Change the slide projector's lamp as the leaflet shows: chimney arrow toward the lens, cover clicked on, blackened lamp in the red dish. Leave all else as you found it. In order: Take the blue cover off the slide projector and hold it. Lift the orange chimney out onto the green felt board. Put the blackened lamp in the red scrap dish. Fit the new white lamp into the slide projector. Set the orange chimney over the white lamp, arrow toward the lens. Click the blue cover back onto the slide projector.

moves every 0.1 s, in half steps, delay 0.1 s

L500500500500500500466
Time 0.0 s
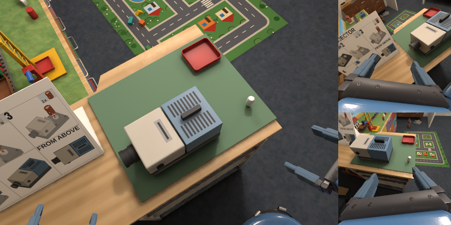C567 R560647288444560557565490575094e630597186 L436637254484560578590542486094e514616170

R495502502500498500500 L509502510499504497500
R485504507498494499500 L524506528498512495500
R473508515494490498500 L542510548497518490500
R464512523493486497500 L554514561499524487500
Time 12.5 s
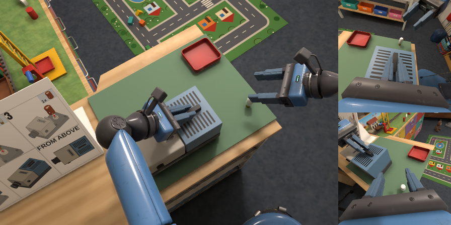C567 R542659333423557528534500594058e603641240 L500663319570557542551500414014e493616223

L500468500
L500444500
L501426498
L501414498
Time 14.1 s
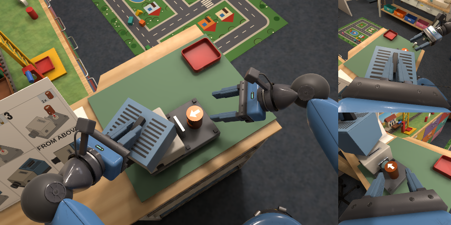C567 R514664321418556510513500599058e599640244 L467638298543558570585500448014e491629200

L493498495
hold
hold
R489514502
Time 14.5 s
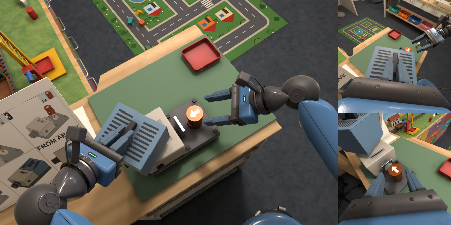C567 R511664319418556508510500599058e598640245 L464638297540558571588500452014e491630199

R476530502
R470536501
R467538503
R471534504501500503500
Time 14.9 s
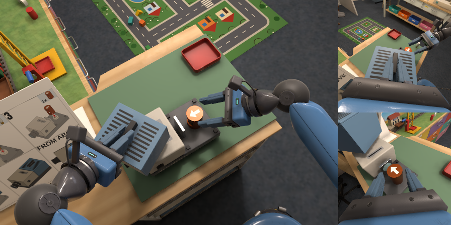C567 R506670320418556508510500599058e596640247 L464638297540558571588500452014e491630199

R478528502
R487514501500500500500 L500498500502500501500
hold
hold
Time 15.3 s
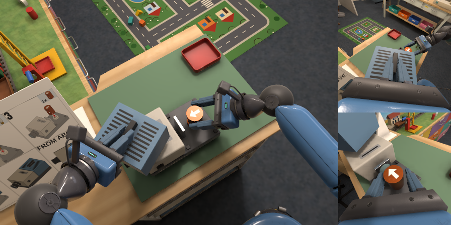C567 R501676321417555508510500599058e594639249 L464638297540558572587500452014e491630199

R503500499500500500478
hold
hold
hold
hold
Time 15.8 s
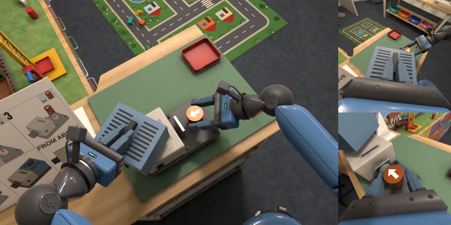C567 R501676321417555508510500599053e594639249 L464638297540557572588500452014e491630199

hold
hold
hold
R500472500
R500444500
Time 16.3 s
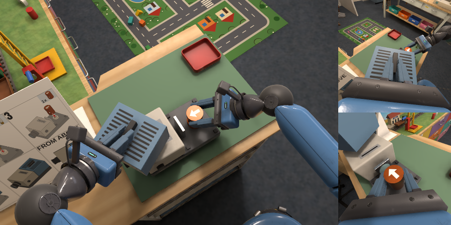C567 R501674321417555508510500599046e594639249 L464638297540557572588500452014e491630199

R500424500
R502416501
R511416506500506500500
R520434514500512500500
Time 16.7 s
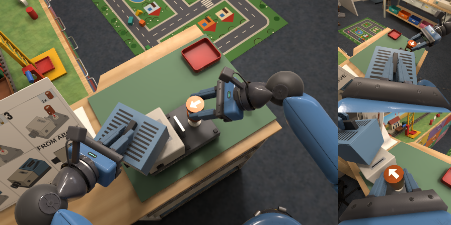C567 R502656321418556510512500599046e594639250 L464638297540557572587500452014e491630199

R540488525500520500500
R555544536500528500500
R562574540499534502500 L503498499
R563580538502534501500
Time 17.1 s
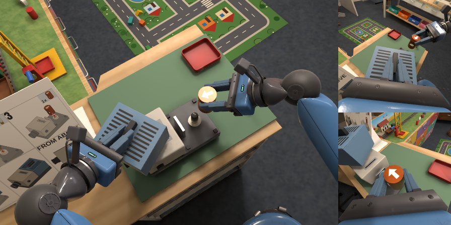C567 R511660327420556523528500596046e597640247 L464638297540557572587500452014e491630199

R561580536502532501500
R558578534500530500500
R540566525501520498500
R521552512501510498500
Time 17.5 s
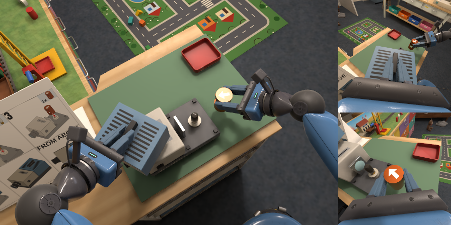C567 R524677335427555540549501587046e601641240 L464638297540557572587500452014e491630199

R509528504
R502508501500502500500
hold
hold
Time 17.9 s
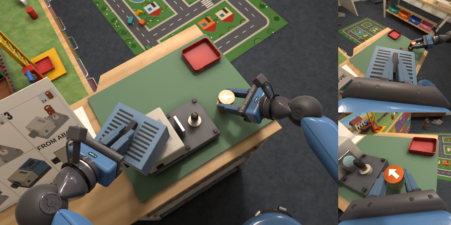C567 R525682336429555543551500586046e602641239 L464638297540557572587500452014e491630199

hold
hold
R501508498
R501516498503500499500
R501518498
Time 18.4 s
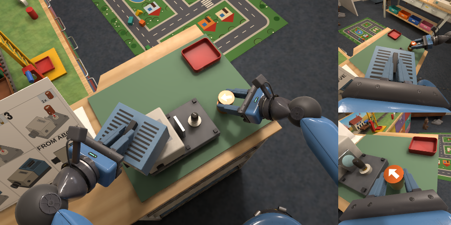C567 R525683336429555543551500586046e602641239 L464638297540557572587500452014e491630199

R500514500
R500510500
R500504500500500500522
hold
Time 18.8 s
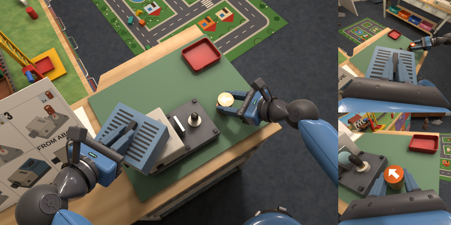C567 R525686336429555543551499586046e602641240 L464638297540557572587500452014e491630199

hold
hold
hold
hold
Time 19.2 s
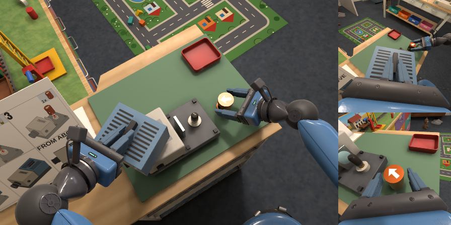C567 R525686336429555543551499586068e602641240 L464638297540557572588500452014e491630199

hold
hold
R514480492
R527458485
R526434476
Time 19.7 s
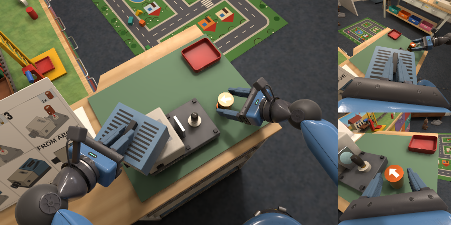C567 R527683335429555543551499586068e602641238 L464638297540557572587500452014e491630199

R512418468499498502478 L501498498
R481426459499494502500
R451448449501492503500
R427478449501492503500
